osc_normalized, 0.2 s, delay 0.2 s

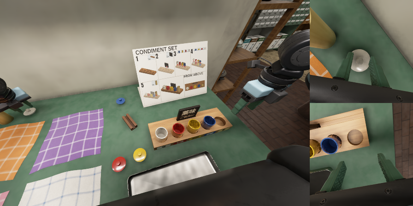R 375 -392 160, 0 -1 -100, 7 -100 1, 66. L 685 581 42, 31 30 -90, 69 -72 0, 33. Base. Head -12 48. Camera 207 -16 461, 65 -14 -74, -21 -98 0

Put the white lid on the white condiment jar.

[0.000, 0.000, 0.000, 0.000, 0.000, 0.000, -0.20, 0.000, 0.001, -0.013, 0.000, 0.000, 0.000, 0.45, 0.000, 0.000, 0.000, 0.000, 0.000]
